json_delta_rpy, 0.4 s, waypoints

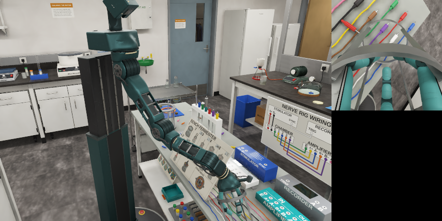R 689 -32 106, 47 -25 -84, -30 -95 11, 30, tips 0 -22 152, 19 11 153, -22 13 152. Base. Camera 894 -800 875, -54 75 -38, 81 58 -2

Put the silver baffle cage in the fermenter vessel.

{"arm": {"position": {"x": -25.8, "y": 13.8, "z": 6.9}, "rotation": {"roll": 5.4, "pitch": 9.8, "yaw": 0.6}, "grip": 0.15, "thumb": {"thumb_x": 0.0, "thumb_y": 8.6, "thumb_z": -3.2}, "index": {"index_x": 0.0, "index_y": 0.0, "index_z": -1.0}, "middle": {"middle_x": 2.6, "middle_y": -1.3, "middle_z": -1.4}}, "base": {"forward": -0.2, "left": 0.0, "turn_left": 0.0}}
